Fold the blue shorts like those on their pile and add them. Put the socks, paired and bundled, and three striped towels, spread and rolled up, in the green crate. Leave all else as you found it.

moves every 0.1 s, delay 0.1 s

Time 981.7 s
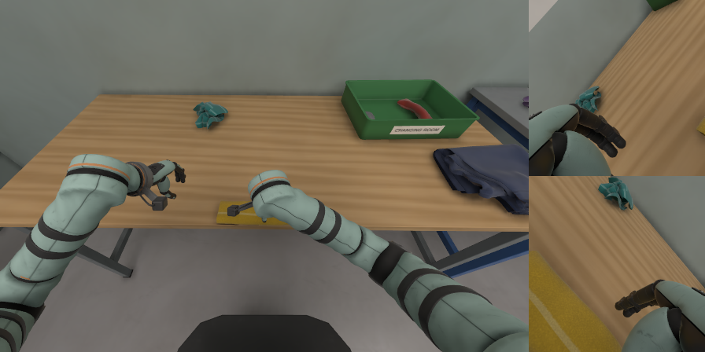C551 R498621325501600497497503600081t512492603i518586605m503588605e562608281 L442602326503599511483512402034t513484604i517438605m503437605e389601258 E500542

R495505497502502501500 L493485486503499500500
R497504497 L497489489502499500500
L499494494501500500500e500501497
hold
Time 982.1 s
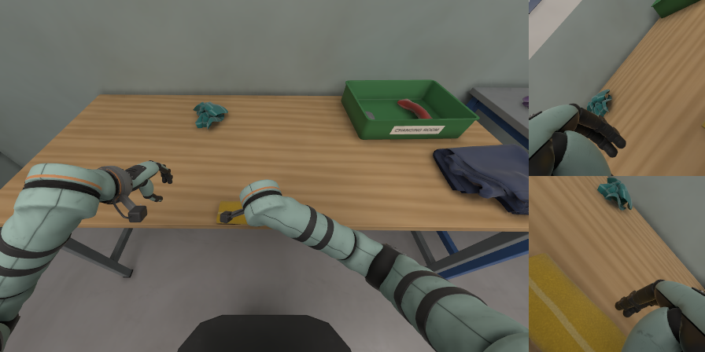C551 R495623324500600499499501600081t512492603i518586605m503588605e561609280 L439596320503599517483517403034t513484604i517438605m503437605e385598254 E500542

hold
hold
L501498499
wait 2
R502499499 L501497499
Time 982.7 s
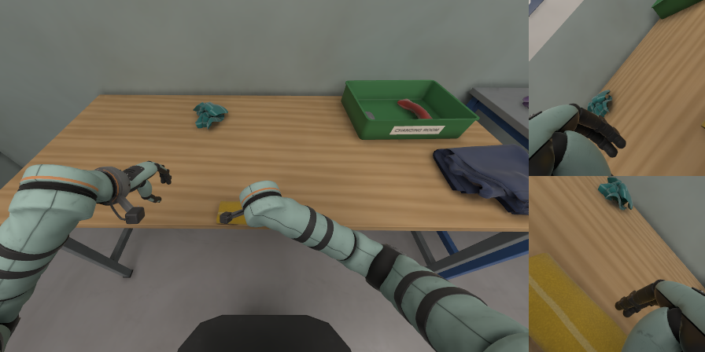C551 R495624324500600499499501600081t512492603i518586605m503588605e561609280 L439595320503599517483517403034t513484604i517438605m503437605e385599254 E500542

hold
hold
hold
R501501499
R501505499501500500500
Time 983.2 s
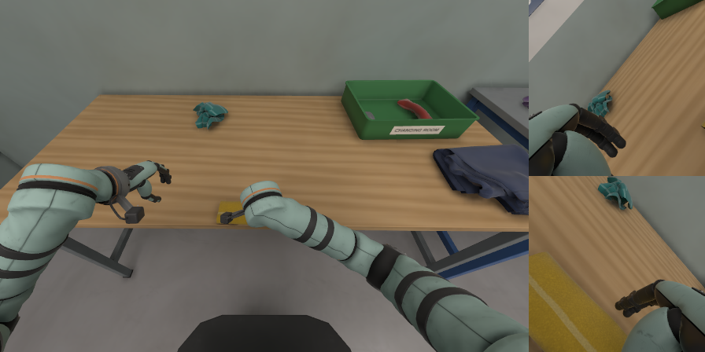C551 R495624324500600499499501600081t512492603i518586605m503588605e561609280 L439595320503599517483517403034t513484604i517438605m503437605e385599254 E500542

R500509499
R500510499
R501511499500500500500
R501511499
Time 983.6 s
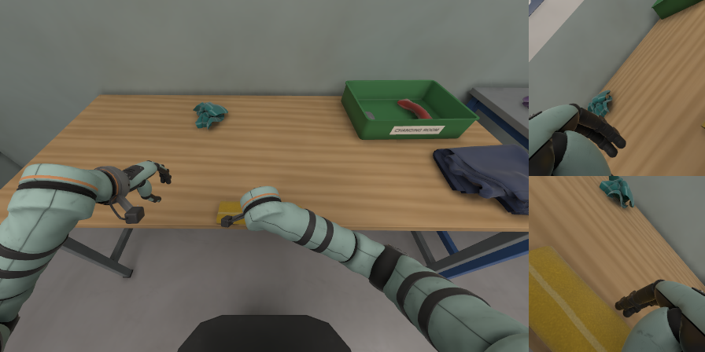C551 R495628324500600500499500600081t512492603i518586605m503588605e562609279 L439595320503599517483517403034t513484604i517438605m503437605e385599254 E500542

R501509498
R501506498
hold
hold
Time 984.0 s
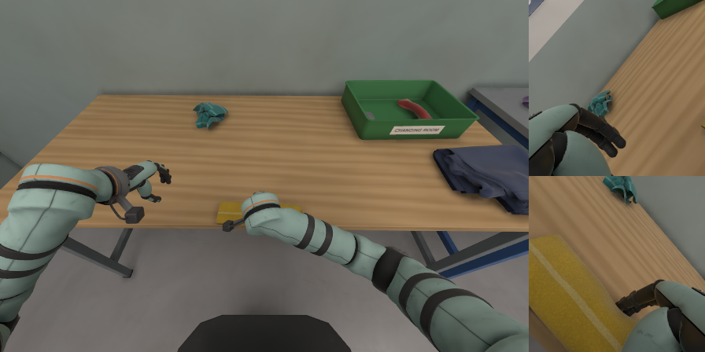C551 R495633324500600500500500600081t512492603i518586605m503588605e564609279 L439595320503599517483517403034t513484604i517438605m503437605e385599254 E500542

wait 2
Rt500509501i500496500m500495500
Rt500515501i500491500m500489500
Rt500515501i500491500m500488500
Rt500512500m500488500
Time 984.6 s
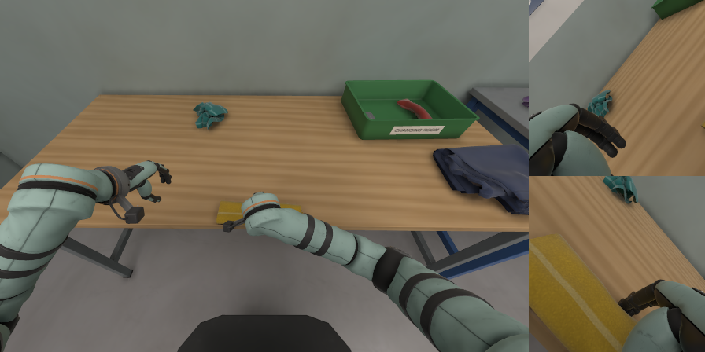C551 R495633324500600500500500600066t512501605i518579607m503581605e564609279 L439595320503599517483517403034t513484604i517438605m503437605e385599254 E500542

Rt500506500i500493499m500488500
Rt500506500i500491500m500489500
Rt500505500i500490500m500495500
Ri500496500m500496500
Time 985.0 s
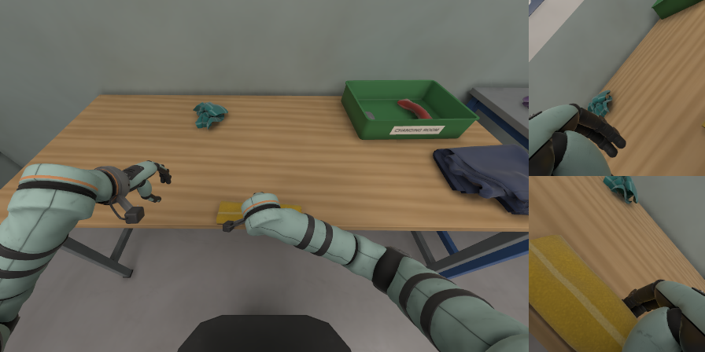C551 R495633324500600500500500600046t512510605i518570606m504567606e564609279 L439595320503599517483517403034t513484604i517438605m503437605e385599254 E500542

Rt500499500m500499500
Rt500503499i500498499m500497499
Rt501508499i500494499m500496499
hold
Rt501507500i500495500m500496500
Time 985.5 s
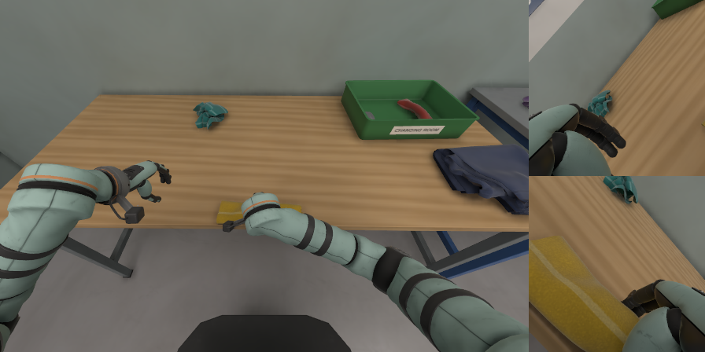C551 R495633324500600500500500600040t512513604i518566605m504564605e564609279 L439595320503599517483517403034t513484604i517438605m503437605e385599254 E500542

Rm500497500
R501499499500501500500t500502500
Ri500498500m500498500
Rm500498500
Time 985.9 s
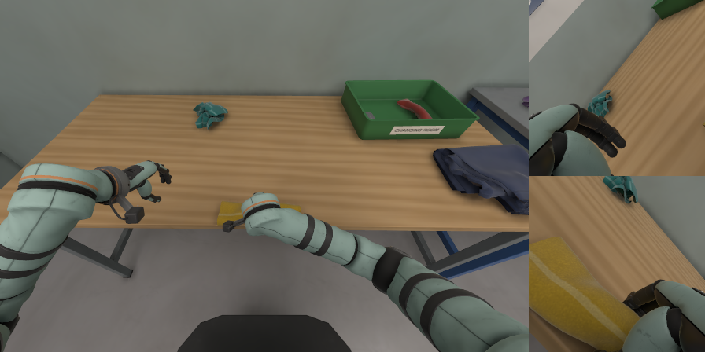C551 R495633323500600500500500600028t513520604i518561605m504560605e564609278 L439595320503599517483517403034t513484604i517438605m503437605e385599254 E500542

R501498498
Rt500499500
hold
hold
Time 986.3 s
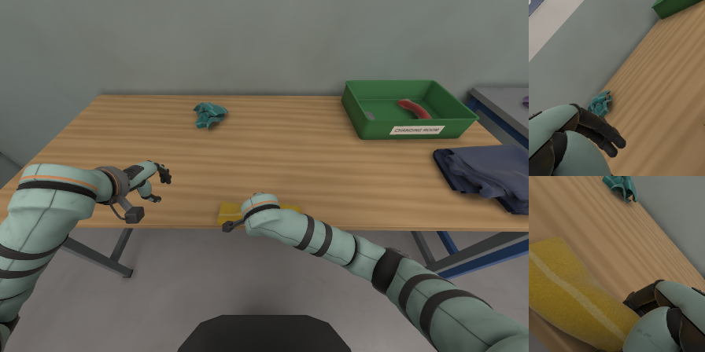C551 R495633323500600500500500600027t513519604i518560605m504558605e564610278 L439595320503599517483517403034t513484604i517438605m503437605e385599254 E500542

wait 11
R501496500
R501493501
R501490502
R501487503i500501500e499495506
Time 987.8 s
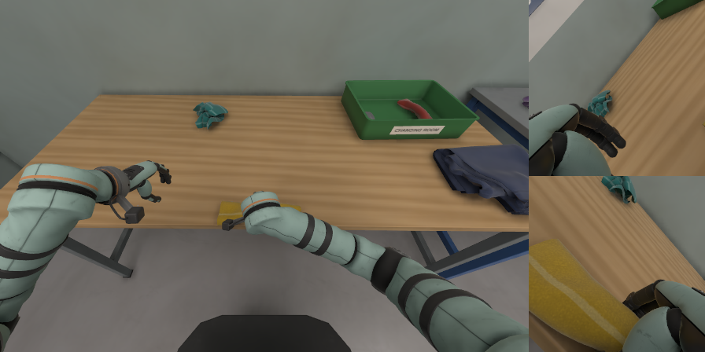C551 R495631324500600500500500600028t513519604i518560605m504558605e563610278 L439595320503599517483517403034t513484604i517438605m503437605e385599254 E500542

R500487504501499500500
R501488504500498500500
R501488505500498500500
R501488506500498500500
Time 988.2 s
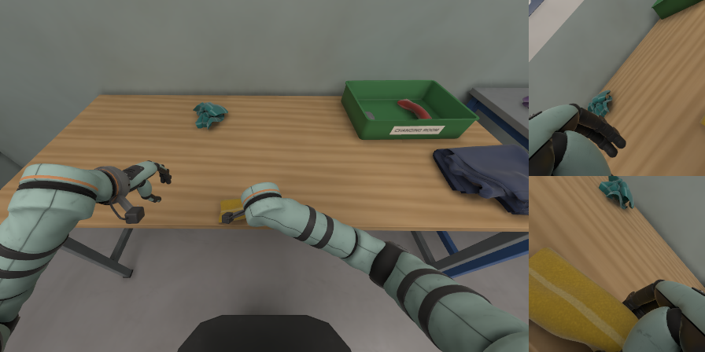C551 R495626326500600500498500600028t513519604i518561605m504558605e563608281 L439595320503599517483517403034t513484604i517438605m503437605e385599254 E500542

R501488507500497500500
R502489507500497500500
R502490508501497500500
R502490509501497501500
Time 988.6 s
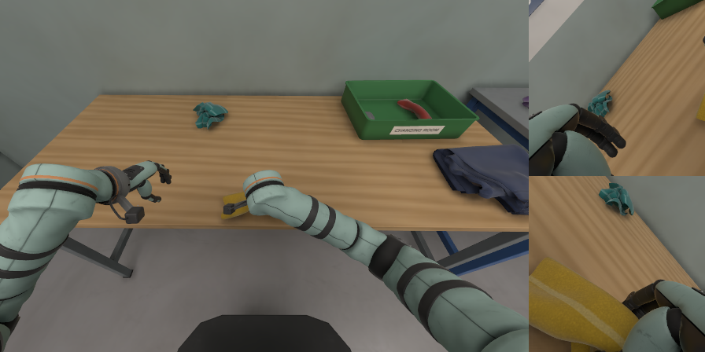C551 R495622329500600500494500600028t513519604i518561605m504558605e563605283 L439595320503599517483517403034t513484604i517438605m503437605e385599254 E500542

R502490509500497501500
R502491508500498500500
R501493507500498500500
R501495505
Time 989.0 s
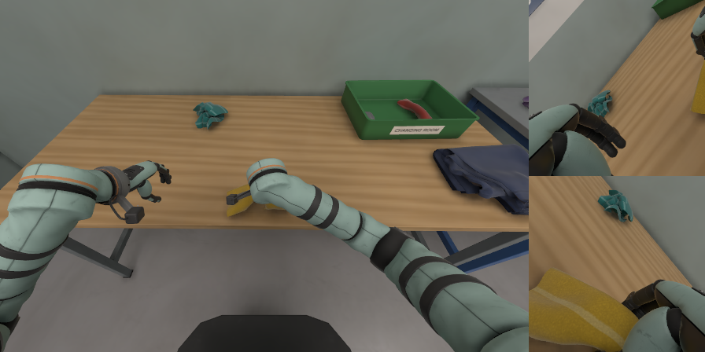C551 R495618334500600500490500600028t513519604i518561605m504558605e563602286 L439595320503599517483517403034t513484604i517438605m503437605e385599254 E500542

hold
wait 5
Rt500503500i500497500m500499500
Rt500504500m500498500
hold
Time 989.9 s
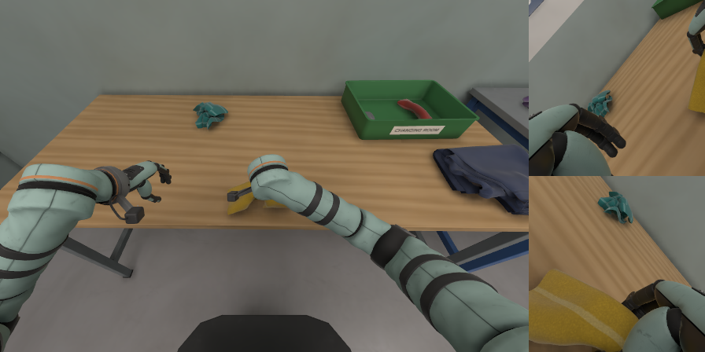C551 R495618335500600500490500599027t513519604i518560605m504558605e564601287 L439595320503599517483517403034t513484604i517438605m503437605e385599254 E500542

Rt500504500i500497500m500498500
Rm500498500
Rt500501500
Rm500498500
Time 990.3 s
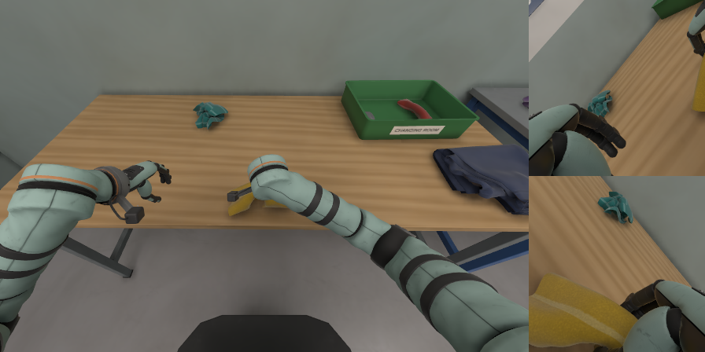C551 R495618335500600500490500599020t513523604i518557605m504556605e564601287 L439595320503599517483517403034t513484604i517438605m503437605e385599254 E500542

hold
hold
R501493501500499500500
R502486504500498500500
R504480506500496500500
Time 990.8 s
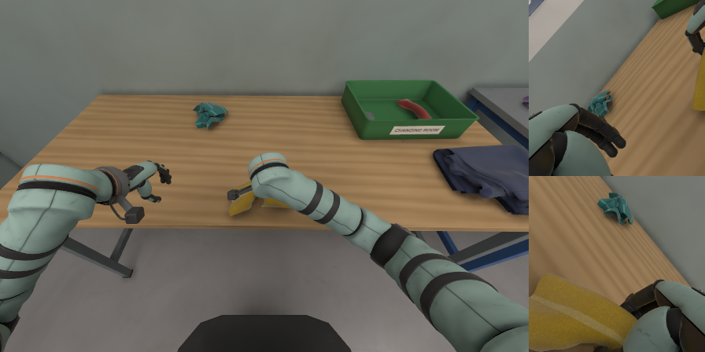C551 R495616335500600500489500599019t513523604i518556605m504554605e564601288 L439595320503599517483517403034t513484604i517438605m503437605e385599254 E500542

R505476507500495500500
R506475506500495500500t499500500e504486511
R508474506500495500500
R511475506500495500500
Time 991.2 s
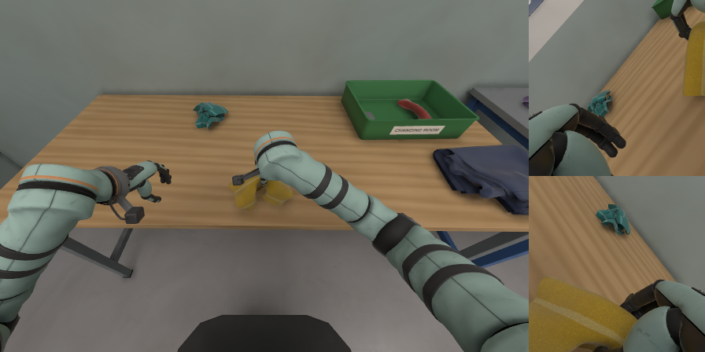C551 R498607339500600500481500598019t513523604i518556605m504554605e565596291 L439595320503599517483517403034t513484604i517438605m503437605e385599254 E500542

R513476505500495500500
R515477505500495500500
R516479505500495500500
R517480504500495500500
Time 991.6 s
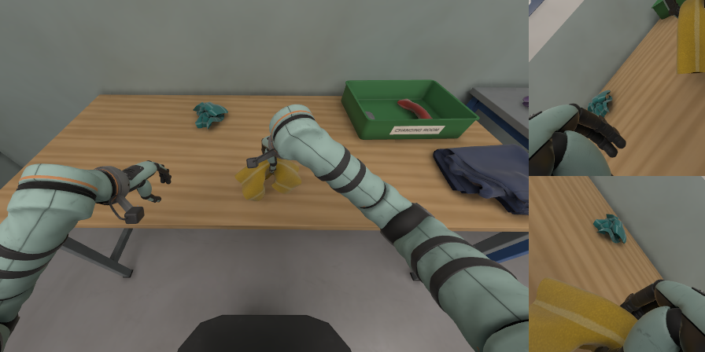C551 R503597341500600500474500596019t513523604i518556605m504554605e568591295 L439595320503599517483517403034t513484604i517438605m503437605e385599254 E500542

R519481504500495500500
R521482504500495500500
R521483503500495500500
R521484502500496500500
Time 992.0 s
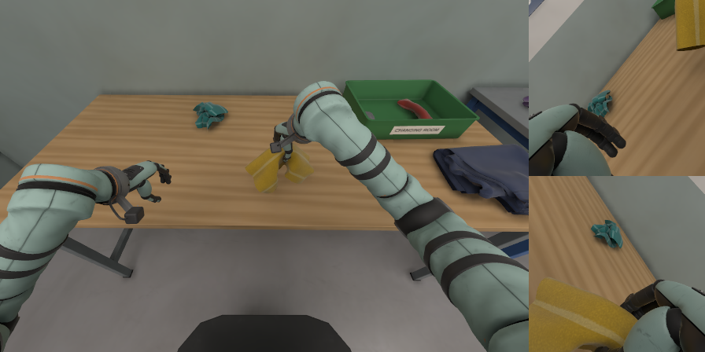C551 R511589344500600500466500594019t513523604i518556605m504554605e575587296 L439595320503599517483517403034t513484604i517438605m503437605e385599254 E500542

R522485502500496500500
R524487502500496500500 L501499499
R524488501500496500500
R524488501500496500500
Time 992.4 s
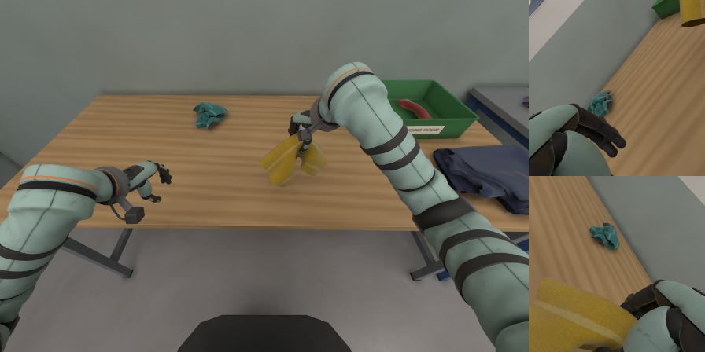C551 R521584345500600500460500592019t513523604i518556605m504554605e582584295 L439595320503599517483517403034t513484604i517438605m503437605e385599254 E500542

R525489501500496500500e513499495
R525490500500496500500e512500495
R524492500500497499500e513498495
R519493500500498499500e510498495
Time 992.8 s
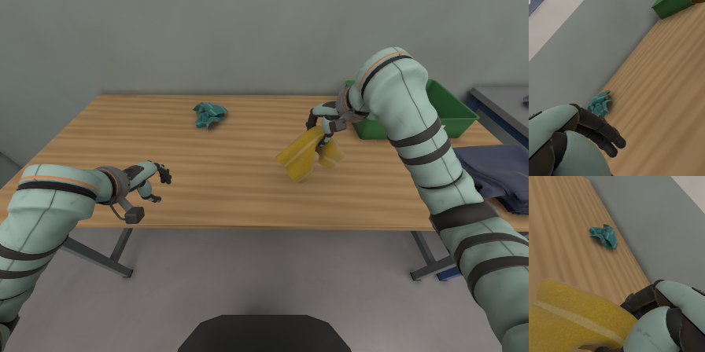C551 R532579346500600500455500589019t513523604i518556605m504554605e588582293 L439595320503599517483517403034t513484604i517438605m503437605e385598254 E500542

R514495499500499500500
R507497498500499500500
hold
hold
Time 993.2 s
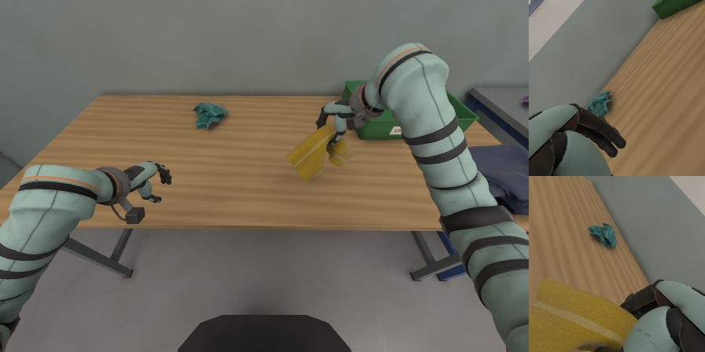C551 R537578346500600500453500588019t513523604i518556605m504554605e592582291 L439595320503599517483517403034t513484604i517438605m503437605e385599254 E500542

hold
hold
hold
hold
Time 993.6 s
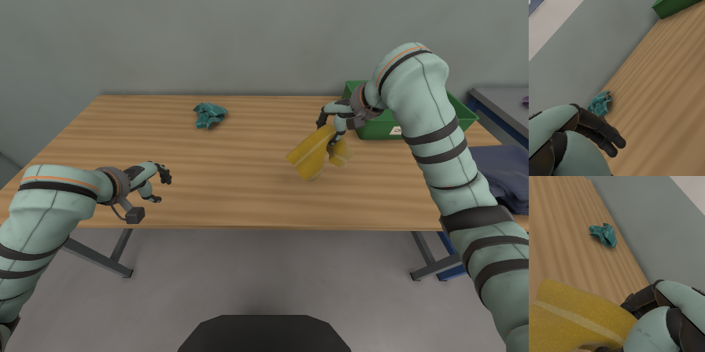C551 R537578346500600500453500588019t513523604i518556605m504554605e592582291 L439595320503599517483517403034t513484604i517438605m503437605e385599254 E500542

hold
hold
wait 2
B500499501
B500494504
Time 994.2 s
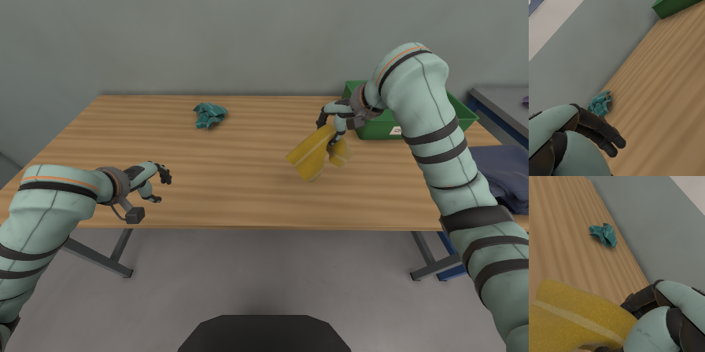C551 R537578346500600500453500588019t513523604i518556605m504554605e592582291 L439595320503599517483517403034t513484604i517438605m503437605e385599254 E500542

B500486510
B500478516
B500471522
B500464528
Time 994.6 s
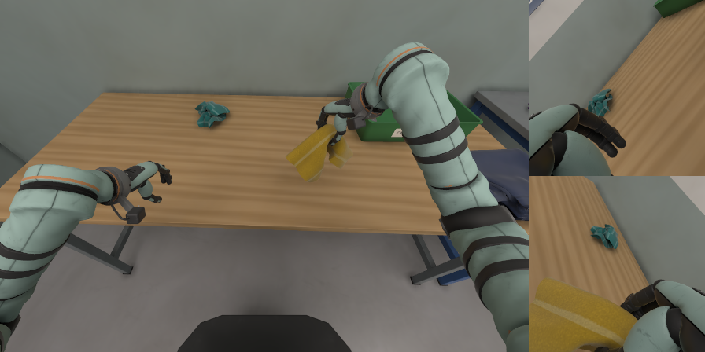C551 R537578346501600500453500588019t513523604i518556605m504554605e594582291 L439596320503599517483517403034t513484604i517438605m503437605e386599254 E500542

B501457533
B502450537
B502445541
B501441544
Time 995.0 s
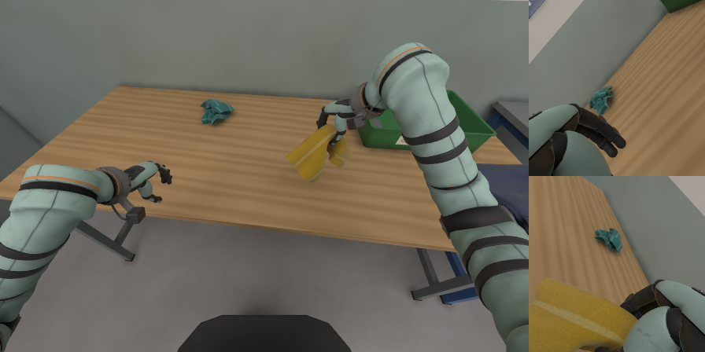C550 R537578346500600500453500588019t513523604i518556605m504554605e593582291 L439596320503599517483517403034t513484604i517438605m503437605e386599254 E500542

B502437547
B503434550
R501499500 B503431552
B502430553
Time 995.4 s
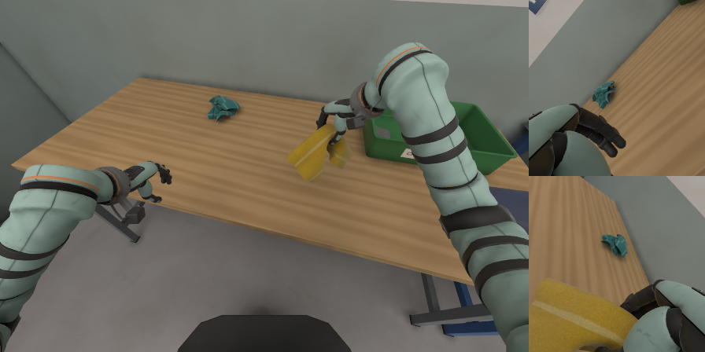C550 R537578346500600500453500588019t513523604i518556605m504554605e592582292 L439595320503599517483517403034t513484604i517438605m503437605e385599254 E500542

B502430553
B503431552
B503433550
B502435549
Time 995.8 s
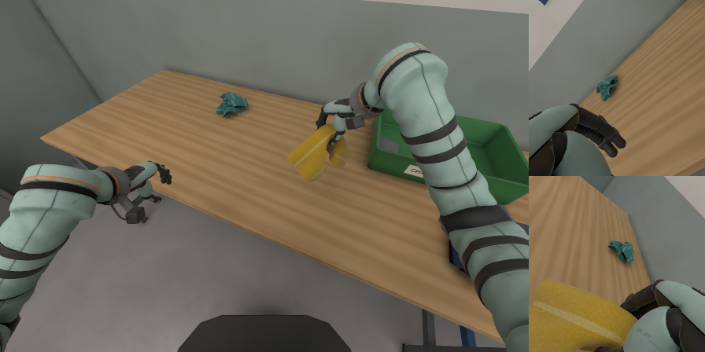C550 R536578346500600500453500588019t513523604i518556605m504554605e592582292 L439595320503599517483517403034t513484604i517438605m503437605e384599254 E500542

B502438547
B502443543
B502448539
B501454535
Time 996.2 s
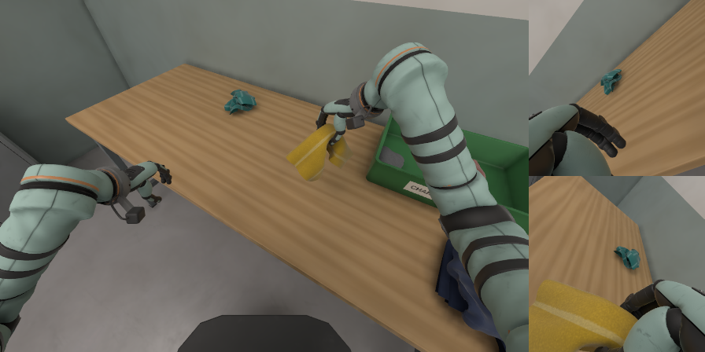C551 R536578346500600500453500588019t513523604i518556605m504554605e591582292 L439595320503599517483517403034t513484604i517438605m503437605e384599254 E500542

L498499499 B501460530
B500467524
B500474519
B500482514
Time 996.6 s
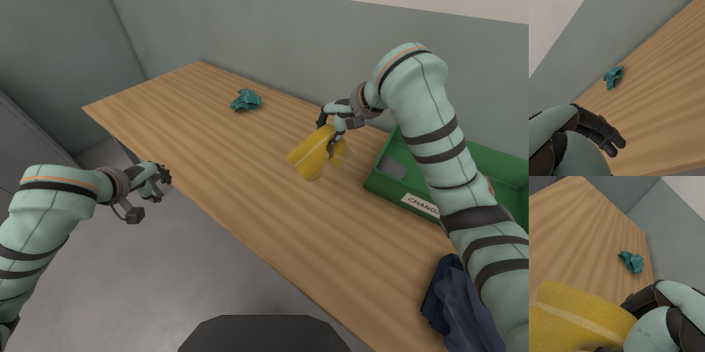C551 R536579346500600500453500588019t513523604i518556605m504554605e591582291 L439595320503599517483517403034t513484604i517438605m503437605e384599254 E500542

B500491508
hold
hold
hold
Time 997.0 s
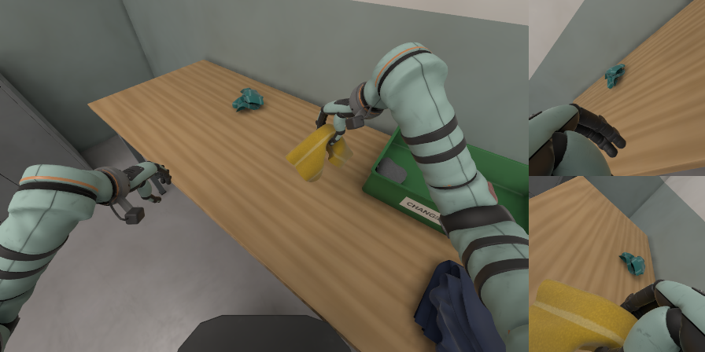C551 R536579346500600500453500588019t513523604i518556605m504554605e591582291 L438595320503599517483517403034t513484604i517438605m503437605e384599253 E500542

hold
hold
hold
hold
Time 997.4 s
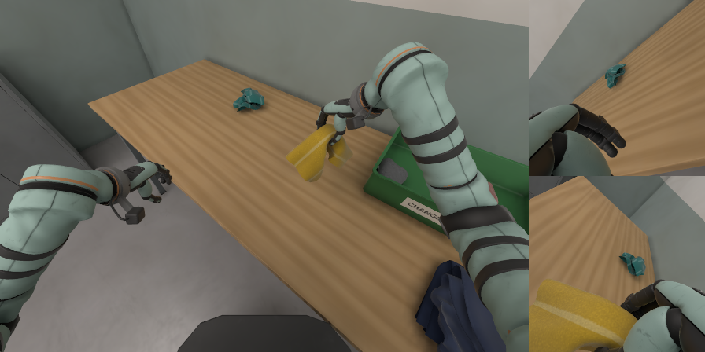C551 R537578346500600500453500588019t513523604i518556605m504554605e592582291 L439595320503599517483517403034t513484604i517438605m503437605e385599254 E500542

hold
hold
hold
hold
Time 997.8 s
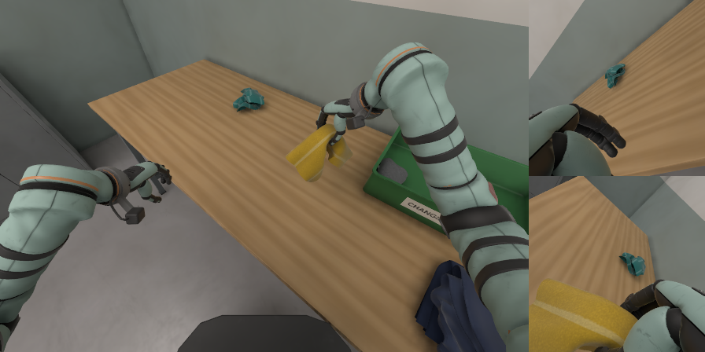C551 R537578346500600500453500588019t513523604i518556605m504554605e592582291 L439595320503599517483517403034t513484604i517438605m503437605e385599254 E500542

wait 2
E493499
E471498
E439497
E407496
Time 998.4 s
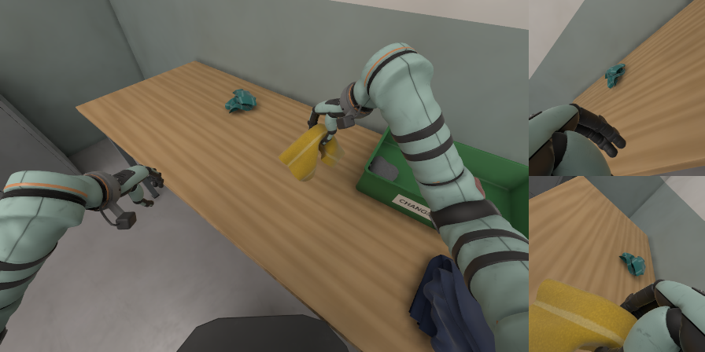C550 R529579348500600500447500585019t513523604i518556605m504554605e588582297 L433595315502599517489517402034t513484604i517438605m503437605e383599246 E496542

E385495
E379494
E390495
E419496
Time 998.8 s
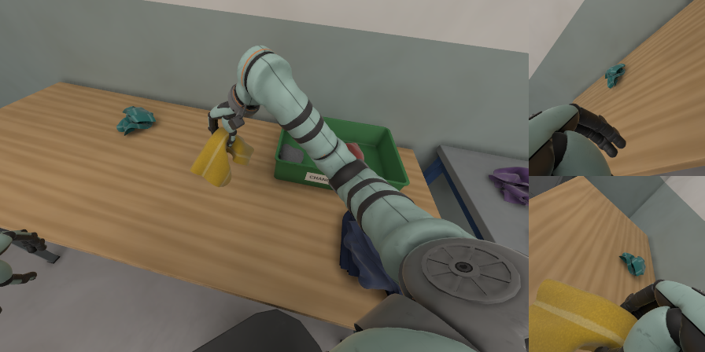C548 R472579349500600500414500551019t513523604i518556605m504554605e547583331 L401596276494599516536517408034t513484604i517438605m503437605e389600191 E469541

hold
hold
hold
hold
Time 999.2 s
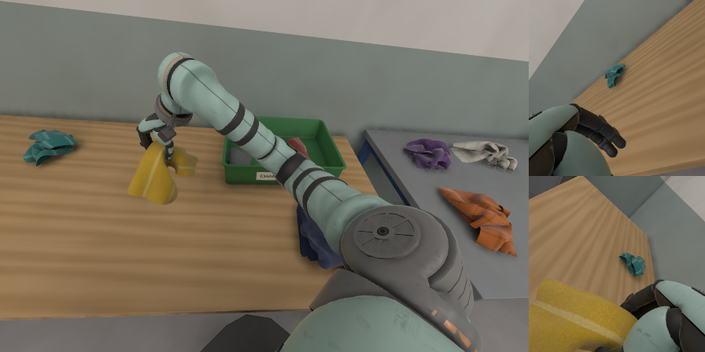C546 R447580340500600500405500532019t513523604i518556605m504554605e525584338 L394597254491599514554517418034t513484604i517438605m503437605e400600169 E456540

hold
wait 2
R505498506500499500500
R510497514500498500500
R514497522500498501500
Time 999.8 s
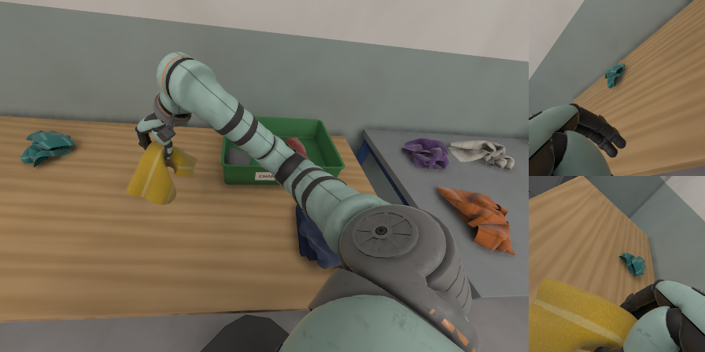C546 R448580341500600500405500531019t513523604i518556605m504554605e525584339 L394597254491599514555517418034t513484604i517438605m503437605e401600168 E456540

R518497527500497501500e511504500
R520497528500496501500
R520497528501496501500
R520498527501497500500
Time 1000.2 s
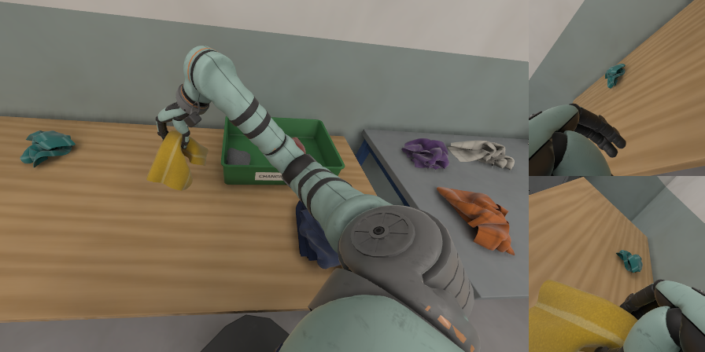C546 R454579352499600500403499526019t513523604i518556605m504554605e531585339 L394597254490599514555517418034t513484604i517438605m503437605e400600168 E456540

R520498527501497500500e509500501
R521498527500496500500e507500501
R522498526500497500500e508499501
R522498526501497501500e508498502
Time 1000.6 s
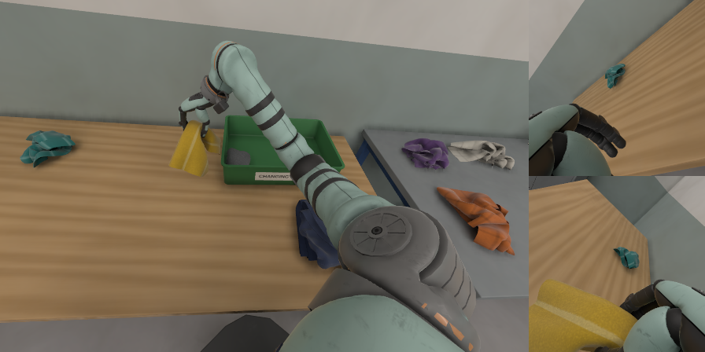C546 R463579365498600500402498520019t513523604i518556605m504554605e536584340 L394597254491599514555517418034t513484604i517438605m503437605e400600168 E456540

R522498525501496501500e507497502
R523498525501496500500e506495502
R524498525501497500500e506494502
R524499524500497500500e505494503
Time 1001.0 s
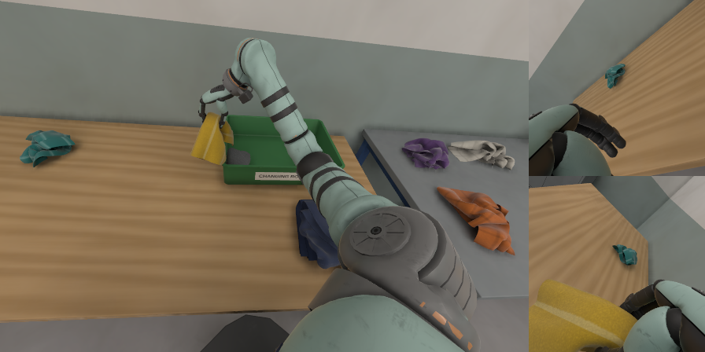C546 R473579377497600500401497515019t513523604i518556605m504554605e540583341 L394597254490599514555517418034t513484604i517438605m503437605e400600168 E456540

R524499523500496500500
R524499523501496501500
R525501522501496501500
R526504521501496500500
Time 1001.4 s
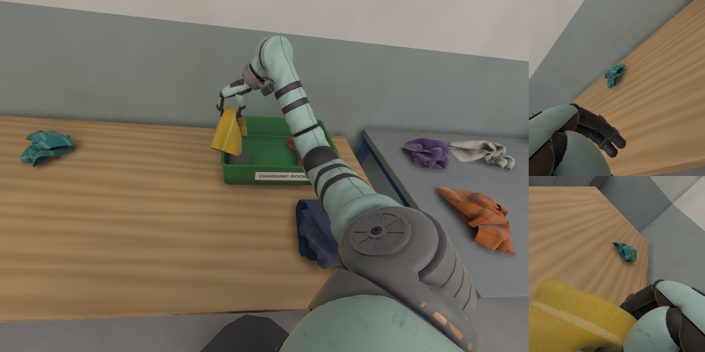C546 R483579388496600500400496509019t513523604i518556605m504554605e543580342 L394597253491599514555517418034t513484604i517438605m503437605e400600168 E456540

R526506521501497500500e501494502
R526507520500497501500e499494502
R525508519500496500500
R526510518501496500500
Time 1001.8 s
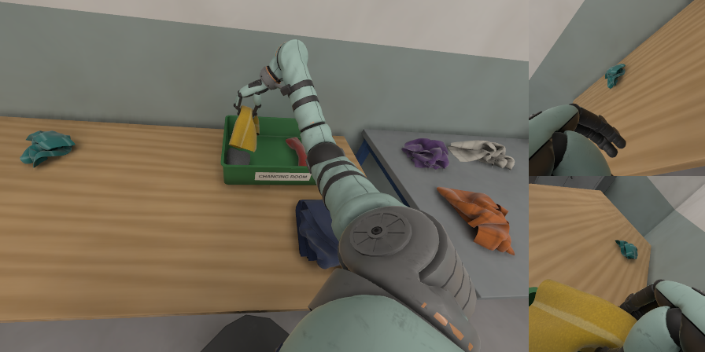C546 R494583397494600499400494503019t513523604i518556605m504554605e545577343 L394597254490599514555517418034t513484604i517438605m503437605e400600168 E456540

R526511517501497500500
R526511517501497500500
R526510516501496500500
R520508512501497500500
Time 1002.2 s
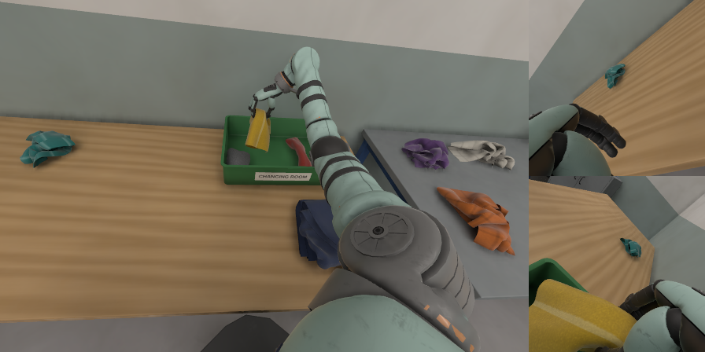C546 R506588406493600499400493497019t513523604i518556605m504554605e546573344 L394597254490599514555517418034t513484604i517438605m503437605e400600168 E456540

R513505507
R507501502501499500500
hold
hold
